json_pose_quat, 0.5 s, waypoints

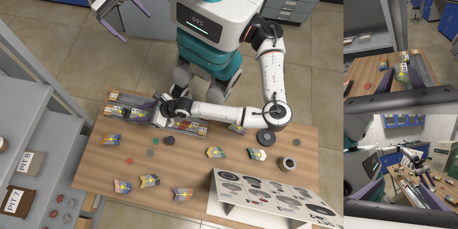R 294 -187 354, 1 92 -40, 96 -11 -25, 128. L 513 -34 129, 31 -71 -64, -92 -40 0, 47. Base. Camera 725 333 1032, -30 -25 -92, -61 79 -2
{"right": {"position": [0.294, -0.187, 0.354], "rotation": [0.436, -0.668, -0.503, -0.333], "gripper": 0.128}, "left": {"position": [0.513, -0.034, 0.129], "rotation": [0.233, 0.758, -0.494, 0.356], "gripper": 0.047}, "base": [0.000, 0.000, 0.000]}

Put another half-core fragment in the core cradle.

{"right": {"position": [0.293, -0.187, 0.354], "rotation": [0.435, -0.668, -0.503, -0.333]}, "left": {"position": [0.468, -0.166, 0.090], "rotation": [0.233, 0.759, -0.490, 0.359], "gripper": 0.037}}
